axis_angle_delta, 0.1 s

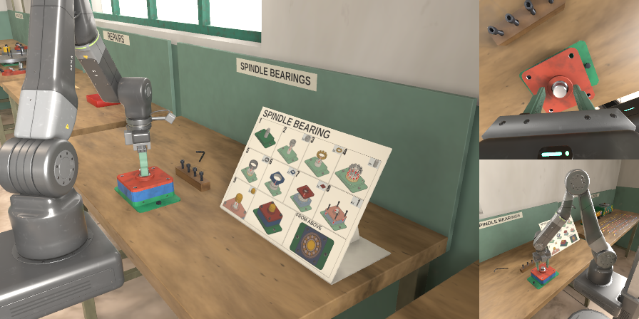R 367 216 87, 0 0 -100, -36 -93 0, 56. Base. Camera -71 -929 576, 52 77 -37, 83 -56 -2

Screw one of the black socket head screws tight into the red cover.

position: 1.7 0.6 2.7; rotation: 0.00 0.00 1.00 11.5; gripper: 2.7
base: 0.0 0.0 0.0
